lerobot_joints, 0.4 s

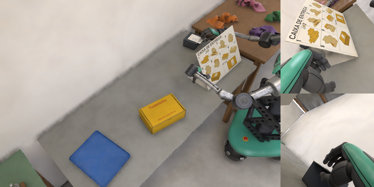R joints 42 21 -7 48 128 -61 -105, 677 -209 77, 58 68 -44, 29 34 90, 21, tips 15 28 125, 21 64 125, 4 65 125, -12 64 122, -27 65 109. L joints 67 50 -39 72 101 -95 -73, 551 298 157, 5 -4 -100, -3 100 -4, 36, tips 15 -21 124, 21 -72 125, 4 -73 126, -12 -73 122, -27 -75 109. Torso joints 232. Base. Camera 258 1366 1378, 36 -51 -78, -86 -50 -7
{"right_j1.pos": 42.4, "right_j2.pos": 21.1, "right_j3.pos": -6.6, "right_j4.pos": 47.8, "right_j5.pos": 127.6, "right_j6.pos": -61.3, "right_j7.pos": -104.8, "right_grip.pos": 22, "right_thumb_x.pos": 15.1, "right_thumb_y.pos": 28.3, "right_thumb_z.pos": 124.5, "right_index_x.pos": 20.8, "right_index_y.pos": 64.0, "right_index_z.pos": 125.4, "right_middle_x.pos": 4.0, "right_middle_y.pos": 64.7, "right_middle_z.pos": 125.2, "right_ring_x.pos": -12.3, "right_ring_y.pos": 63.9, "right_ring_z.pos": 121.9, "right_little_x.pos": -27.2, "right_little_y.pos": 65.4, "right_little_z.pos": 109.2, "left_j1.pos": 67.0, "left_j2.pos": 50.0, "left_j3.pos": -38.8, "left_j4.pos": 71.8, "left_j5.pos": 100.5, "left_j6.pos": -94.7, "left_j7.pos": -73.0, "left_grip.pos": 38, "left_thumb_x.pos": 14.6, "left_thumb_y.pos": -21.2, "left_thumb_z.pos": 124.2, "left_index_x.pos": 20.9, "left_index_y.pos": -72.1, "left_index_z.pos": 125.2, "left_middle_x.pos": 4.3, "left_middle_y.pos": -72.6, "left_middle_z.pos": 125.6, "left_ring_x.pos": -12.4, "left_ring_y.pos": -73.4, "left_ring_z.pos": 121.8, "left_little_x.pos": -27.2, "left_little_y.pos": -75.5, "left_little_z.pos": 109.2, "t1.pos": 231.5, "forward.pos": 0.0, "left.pos": 0.0, "turn_left.pos": 0.0}

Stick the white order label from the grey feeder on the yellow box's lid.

{"right_j1.pos": 42.8, "right_j2.pos": 20.9, "right_j3.pos": -6.7, "right_j4.pos": 47.4, "right_j5.pos": 127.5, "right_j6.pos": -61.1, "right_j7.pos": -104.8, "right_grip.pos": 15, "right_thumb_x.pos": 15.2, "right_thumb_y.pos": 35.0, "right_thumb_z.pos": 123.0, "right_index_x.pos": 20.8, "right_index_y.pos": 60.2, "right_index_z.pos": 124.2, "right_middle_x.pos": 4.1, "right_middle_y.pos": 62.8, "right_middle_z.pos": 125.2, "right_ring_x.pos": -12.2, "right_ring_y.pos": 58.6, "right_ring_z.pos": 121.9, "right_little_x.pos": -27.3, "right_little_y.pos": 60.3, "right_little_z.pos": 109.3, "left_j1.pos": 67.0, "left_j2.pos": 50.0, "left_j3.pos": -38.8, "left_j4.pos": 71.7, "left_j5.pos": 100.6, "left_j6.pos": -94.7, "left_j7.pos": -73.0, "left_grip.pos": 38, "left_thumb_x.pos": 14.5, "left_thumb_y.pos": -21.0, "left_thumb_z.pos": 124.4, "left_index_x.pos": 20.8, "left_index_y.pos": -72.5, "left_index_z.pos": 125.9, "left_middle_x.pos": 4.3, "left_middle_y.pos": -72.8, "left_middle_z.pos": 125.7, "left_ring_x.pos": -12.5, "left_ring_y.pos": -73.8, "left_ring_z.pos": 121.7, "left_little_x.pos": -27.3, "left_little_y.pos": -75.8, "left_little_z.pos": 109.2, "t1.pos": 231.5, "forward.pos": 0.0, "left.pos": -0.1, "turn_left.pos": 0.0}
